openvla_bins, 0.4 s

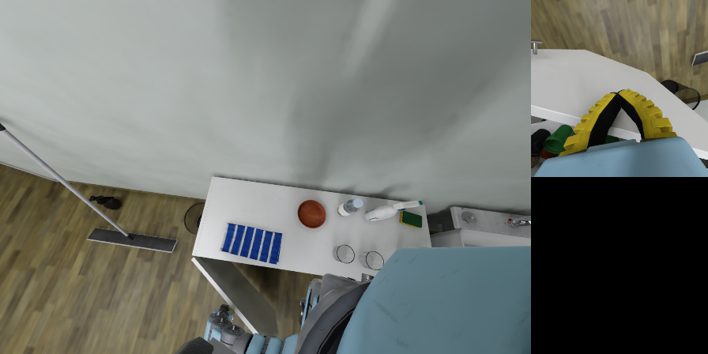R -179 630 886, 0 37 93, -99 -14 5, 0. Base. Head -62 69. Camera 1844, 0 -36 -93

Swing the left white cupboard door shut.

169 83 145 128 128 128 0 128 128 128 128 128
